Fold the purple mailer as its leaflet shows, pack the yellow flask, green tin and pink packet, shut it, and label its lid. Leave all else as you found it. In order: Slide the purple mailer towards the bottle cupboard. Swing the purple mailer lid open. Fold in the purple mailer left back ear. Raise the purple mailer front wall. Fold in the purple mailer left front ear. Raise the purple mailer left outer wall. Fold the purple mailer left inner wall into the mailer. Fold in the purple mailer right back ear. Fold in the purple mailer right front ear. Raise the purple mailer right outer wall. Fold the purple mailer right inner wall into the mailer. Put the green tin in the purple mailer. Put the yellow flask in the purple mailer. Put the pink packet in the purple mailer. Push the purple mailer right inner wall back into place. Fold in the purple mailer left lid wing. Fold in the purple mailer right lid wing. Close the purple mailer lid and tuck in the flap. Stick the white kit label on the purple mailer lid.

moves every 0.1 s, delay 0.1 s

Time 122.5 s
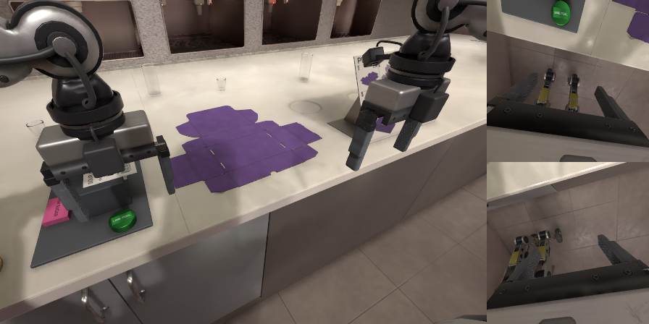C537 R558556326500600500590500544110e614512281 L457562307500600500590500544110e403510259 E473537

hold
B500500498
B499500492
B498500484
B496500475
R501500500 L501500500 B495500467
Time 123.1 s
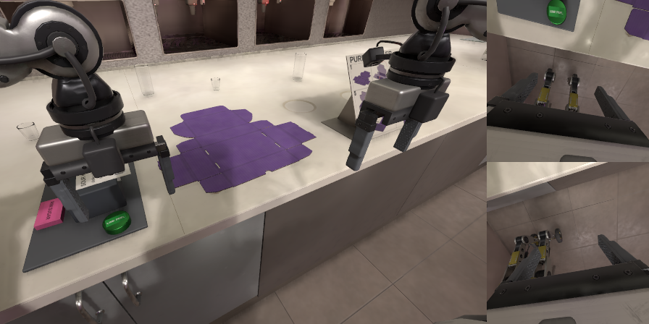C537 R558556326500600500590500544110e613512282 L457562307500600500590500544110e403510258 E473537

B495500459
B494500452
R500500500 B493501446
R501500499 B492501440
B491501434
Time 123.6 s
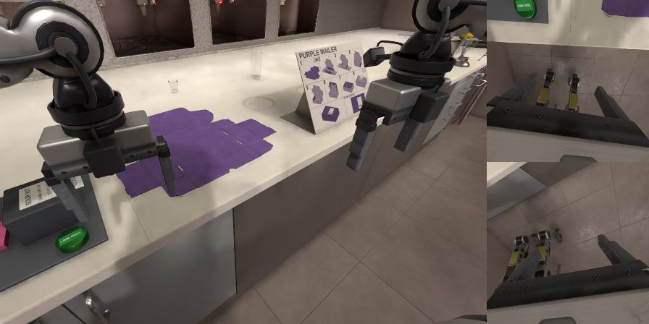C537 R558556326500600500590500544110e612512284 L457562307500600500590500544110e402510257 E473537

L501500501 B490500429
B490500425
B490501422
B489501419
B489501417
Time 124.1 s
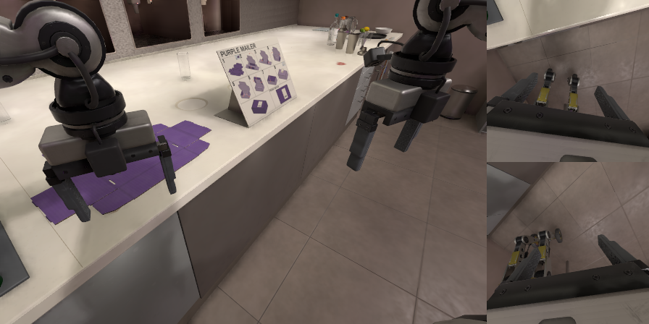C537 R558556325500600500590500544110e612512285 L458562307500600500590500544110e402510257 E473537

R501500499 B489501416
B489501417
B488501418
B489500419
B489500421
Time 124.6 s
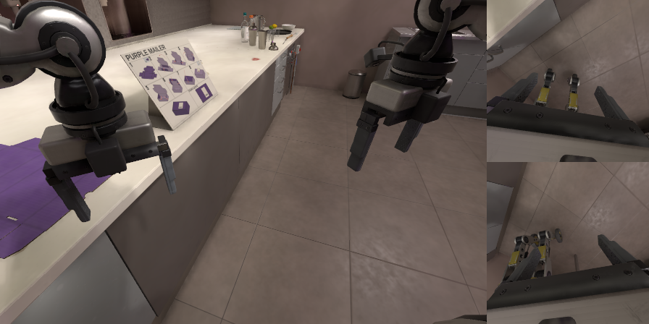C537 R558556325500600500590500544110e612512285 L458562307500600500590500544110e402510257 E473537

B490501424
B490501428
B491501433
B492500438
B493500444
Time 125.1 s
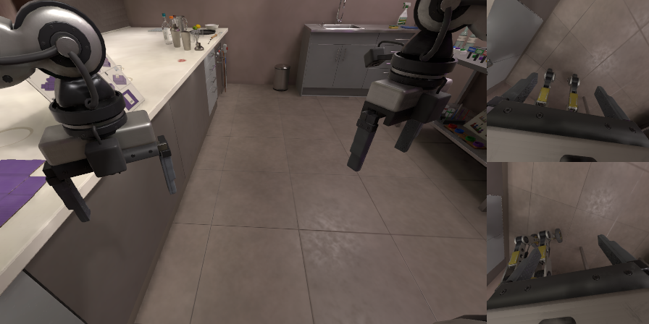C537 R558556325500600500590500544110e612512284 L458562307500600500590500544110e402510257 E473537

R499500501 B494500451
L499500499 B494501458
B495501465
B496500473
B498500482
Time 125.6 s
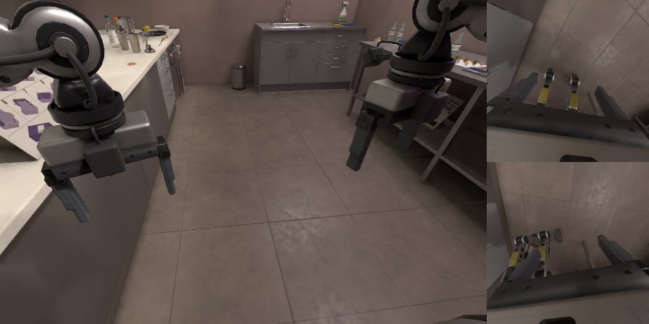C537 R558556326500600500590500544110e613512283 L457562307500600500590500544110e403510258 E473537

B499500490
R499500500 L499500500 B501500497
B508500500
B518500500
R499500502 B529500499
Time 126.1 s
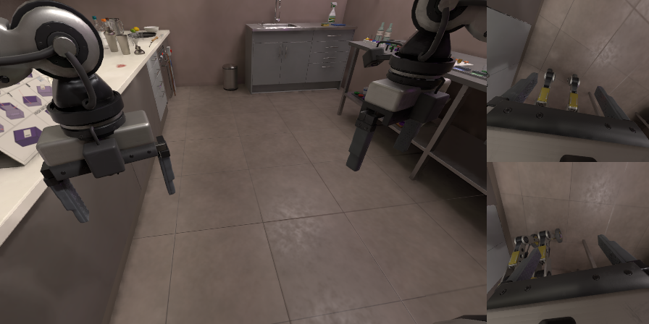C537 R558556326500600500590500544110e614512281 L457562307500600500590500544110e403510259 E473537

B538500499
B546500500
B553500500
B559500499
B564500499
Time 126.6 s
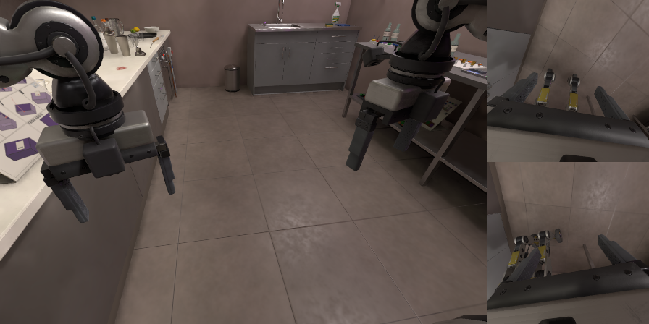C537 R558555326500600500590500544110e615512279 L457562307500600500590500544110e404510256 E473537

B567500499
B569500499
B569500499
B567500500
B564500500
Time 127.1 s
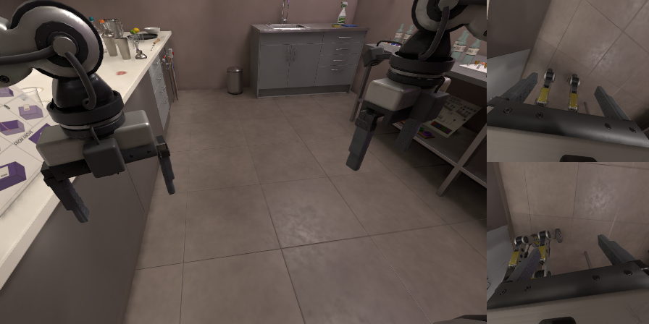C537 R558556326500600500590500544110e615512278 L457562307500600500590500544110e405510255 E473537

R500500499 B559500499
B553499499
B546499499
B539500500
B530501500
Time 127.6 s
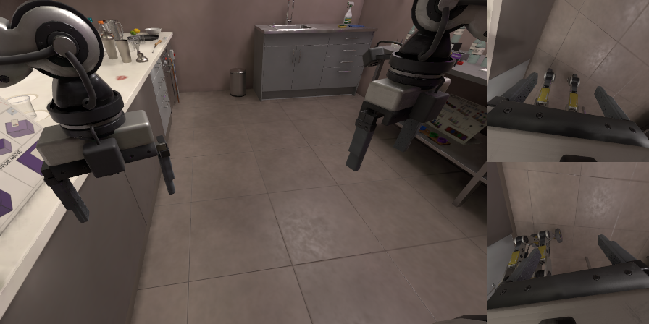C537 R558556325500600500590500544110e615512279 L457562307500600500590500544110e404510257 E473537

B519500500
B509500500
B502500502
B499500508
B500500517
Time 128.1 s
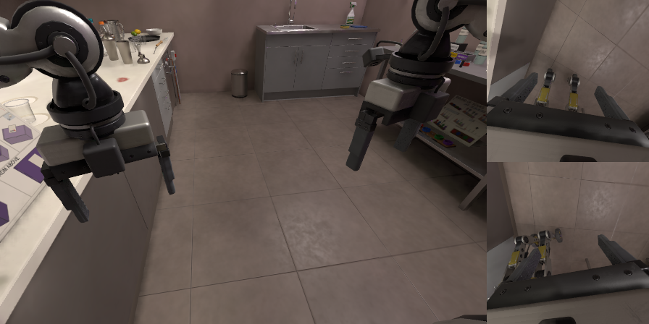C537 R558556326500600500590500544110e614512281 L457562307500600500590500544110e403510259 E473537

B501500526
R499500501 L499500500 B501500533
B500500541
B500500548
R499500500 L499500500 B500500554
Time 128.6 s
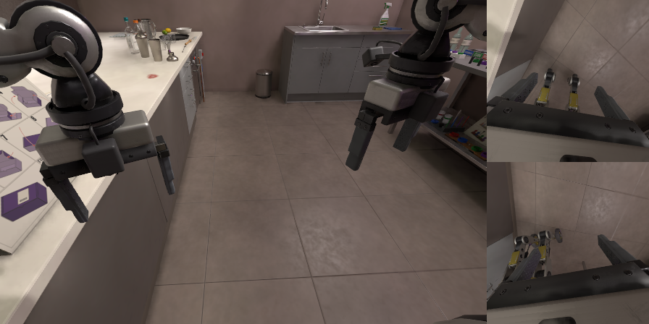C537 R558555326500600500590500544110e615512280 L457562307500600500590500544110e404510261 E473537

B500500560
B500500566
B500500571
B500500575
B500500578
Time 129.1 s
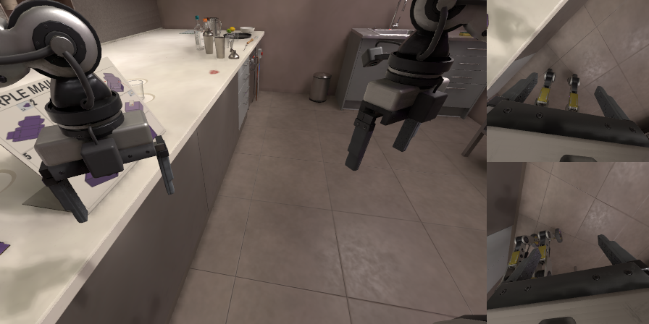C537 R558556326500600500590500544110e615512279 L457562307500600500590500544110e404510261 E473537

R499500500 B500500580
B500500582
B500500584
B500500584
B500500583
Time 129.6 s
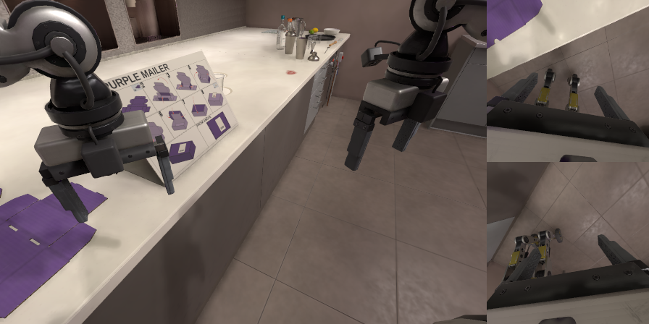C537 R557556326500600500590500544110e616512278 L457562307500600500590500544110e404510262 E473537

B500500582
B500500580
B500500576
B500500572
B500500568
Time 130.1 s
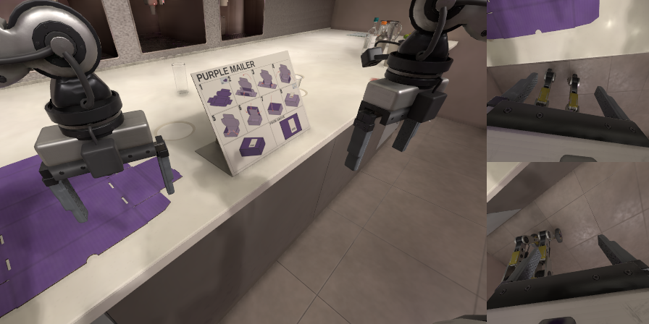C537 R558556326500600500590500544110e615512279 L457562307500600500590500544110e404510261 E473537

B500500563
B500500557
R501500500 B500500550
B500500544
B500500536
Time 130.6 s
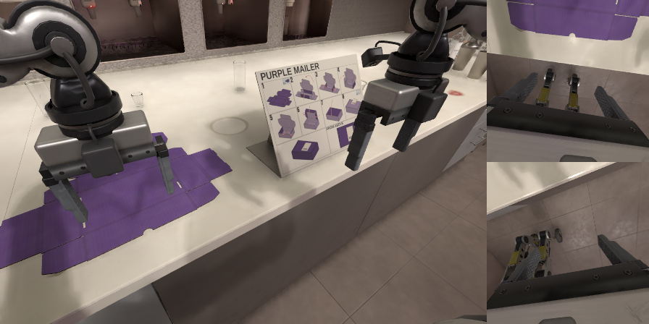C537 R558556326500600500590500544110e615512280 L457562307500600500590500544110e404510260 E473537

B500500529
L501500500 B500500521
R501500500 B500500513
hold
hold
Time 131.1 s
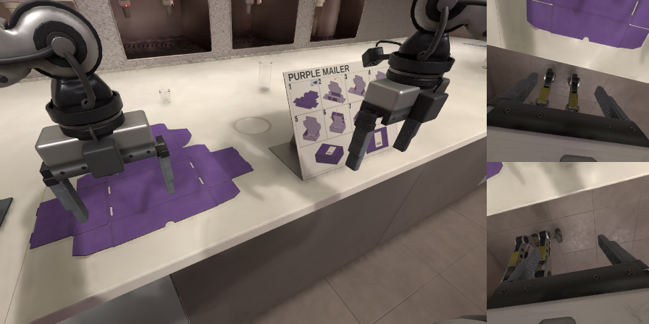C537 R558556326500600500590500544110e614512281 L457562307500600500590500544110e403510259 E473537

hold
E510500
E535501
E566503
E588504
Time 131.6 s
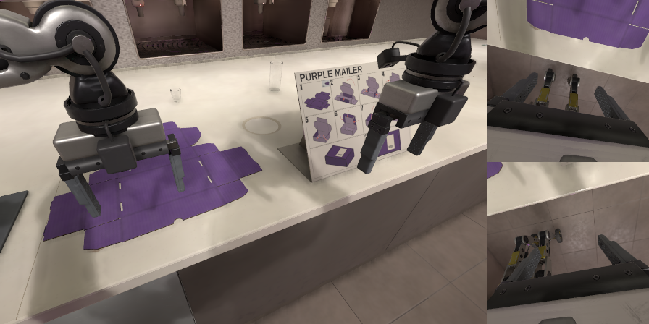C537 R569556318500600500594500533110e619512268 L467562311500600500594500533110e408510270 E480537

E589504
E567503
hold
hold
hold
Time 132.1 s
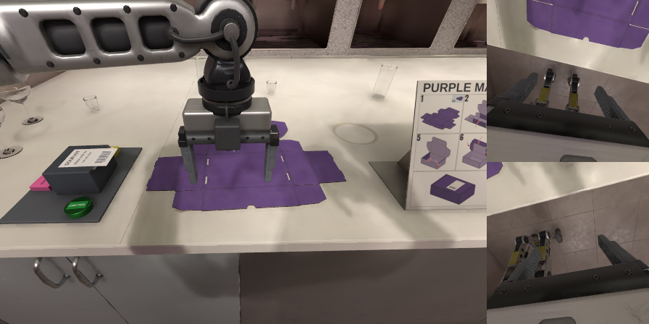C538 R595555291500600500600500502110e627512227 L496562317500600500600500502110e426509297 E499538

hold
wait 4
R499501501500500501500
R499502502501501502500
R499504503501502503500e502508501
R498505504501503504500e503513503
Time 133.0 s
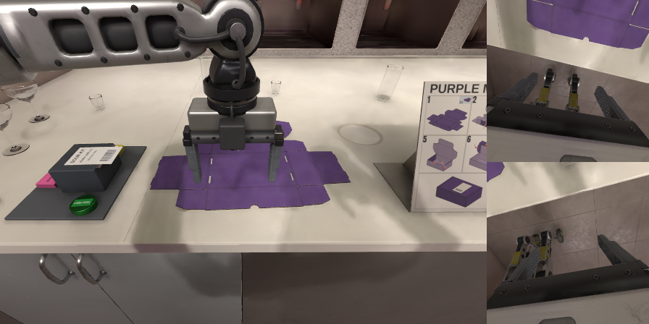C538 R595556291498600501600502500110e627512226 L496562317500600500600500501110e427509298 E499538

R497507505501504505500e503514503
R495508506502504506500e503517503
R493509508502503507500e503519506
R491510511502503507500e503521509
R488510513502503507500e502520512
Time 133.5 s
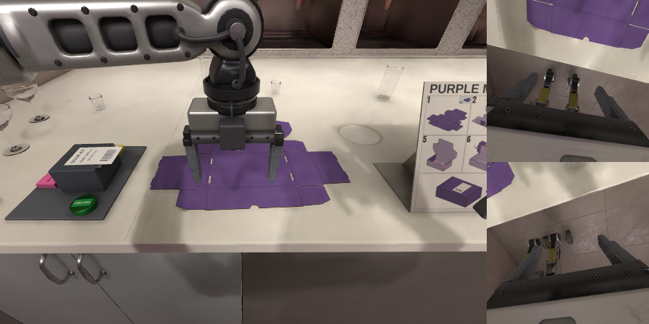C538 R593560294488599504599513494110e628521228 L496562317500600500600500501110e427509298 E499538

R484509514502503507500e502520514
R481509516501502507500e500522518
R478508518501500507500e499519522 Le500499499
R475506519501499506500e498515524
R471504521502499505500e496511529
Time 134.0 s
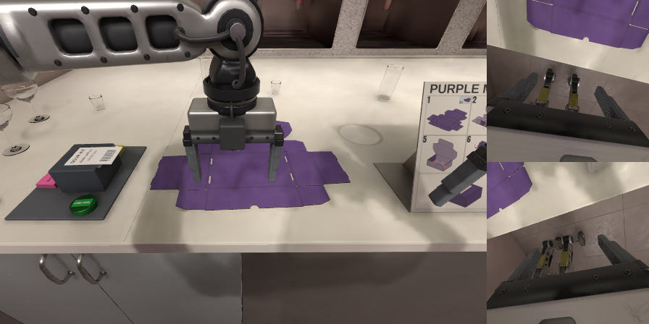C538 R583565303475597507596525491110e629532236 L496562317500600500600500501110e427509297 E499538

R469503520501498503500e495506530
R470500519502497501500e493502530
R471498518502497499500e492498530
R472497517502497498500e490494530
R473495516502497496500e489489530
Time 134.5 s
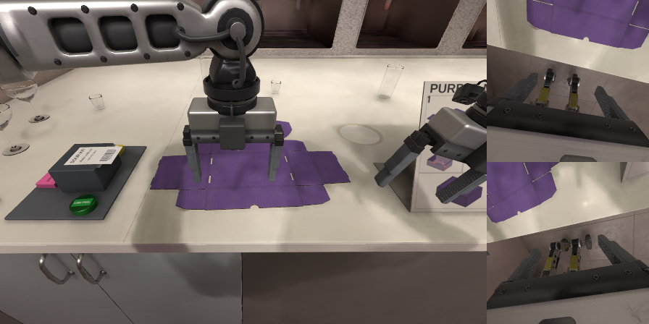C538 R567565313473596508596528496110e625534253 L496562317500600500600500501110e427509297 E499538

R476494515503498495500e487484527 Le500500500
R479493514503498494500e486481525
R483493513504498493500e487481521
R486493511504499492500e487479518
R489493510504500492500e488478514
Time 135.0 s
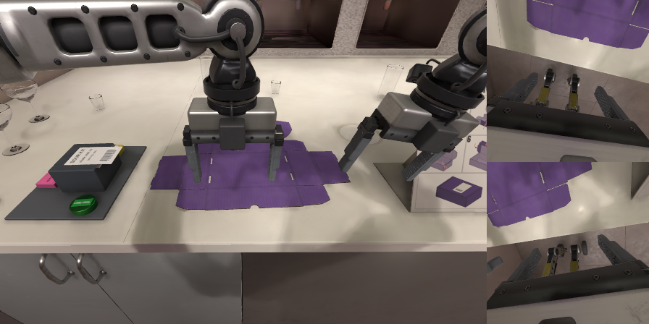C538 R556562321483598512599517501110e619526267 L496562317500600500600500501110e427509297 E499538

R491493509504500493500e488477511
R494493508504500493500e490480508
R497493507503501494500e490482507
R498495505503501495500e493486504
R499496504502501496500e494491504
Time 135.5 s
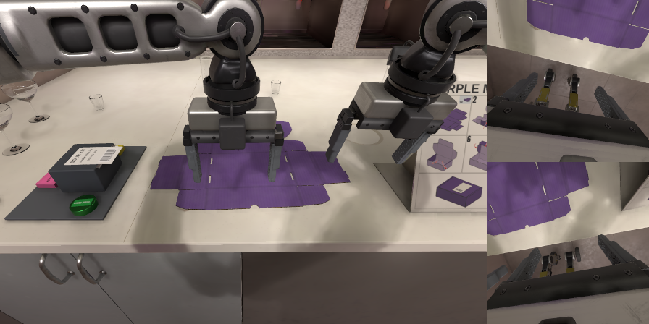C538 R553558326496598519600504501110e613515273 L497562317500600500600500501110e427509297 E499538

R499497503502500497500e496493502
hold
hold
hold
R502507518503500500460 L488506519504500500460
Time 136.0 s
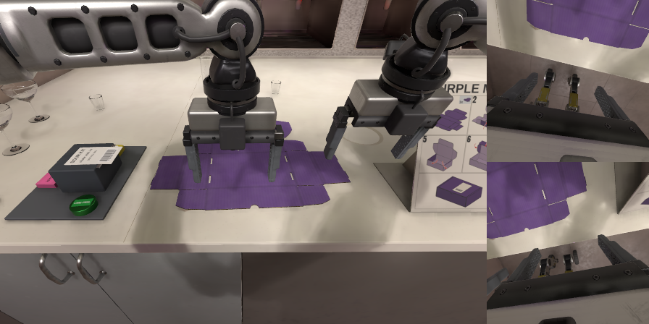C538 R552557327500598521600500501110e611512274 L496562317500600500600500501110e427509297 E499538

R503515537507501500460 L477513538509500500460
R503519546509501500460 L472516547510500500460
R503518545509500500460 L473515547511500500460
R503518544510500500460 L473515546511500500460
R503518545510500500471 L473515546511500500471
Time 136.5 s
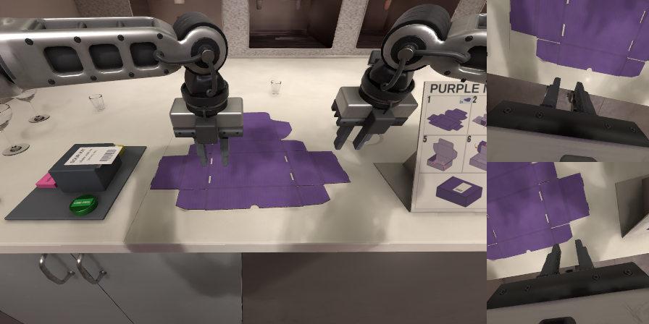C538 R554565346500594533600500500017e608516279 L485568337500599516600500501017e421513297 E499538

R503518545509500500500e489507512 L473515546511500500500
R503518545510500500500 L473514546511500500500
R503517545510500500500 L473514546511500500500
R503518545510501501500 L473514546511500500500
R503518545510501501500 L473514546511501501500
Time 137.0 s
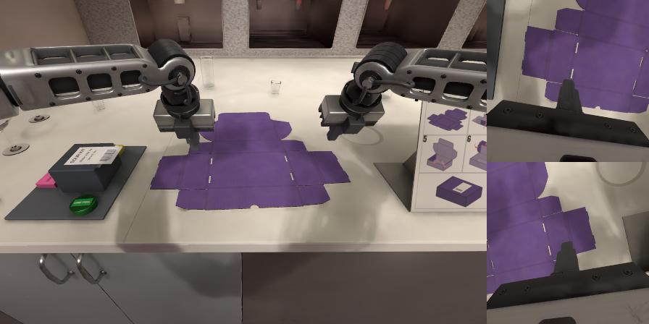C538 R556574370500587549600500500000e601521286 L470576362500594534600499500000e416519296 E499538

R503518545510500500500 L473514546511501500500
R503518544509500500500 L474514546511500500500
R503519542509500500500 L474516545511500500500
R503523540509500500500 L476519543511500500500
R502528535508500500500 L478525540510500500500
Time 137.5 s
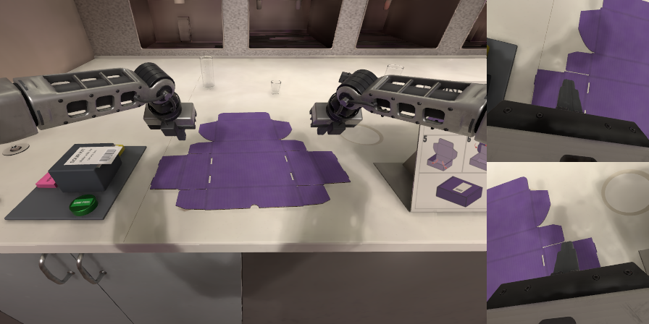C538 R558584393500578562600500499000e591529294 L456584387500586552600500499000e417528298 E499538

R501536524 L486535529507500500500
R501539513503500500500 L493542517
R500526505 L499529507
R500510501
R500500500
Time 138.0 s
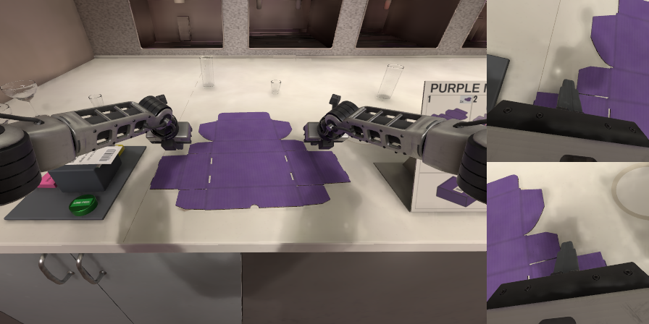C538 R558600402500574567600500500000e580541298 L450600398500581558600500499000e424540300 E499538

hold
hold
L500500500
R500503499 L500503499
R500508499 L501508499
R501511498 L501511499
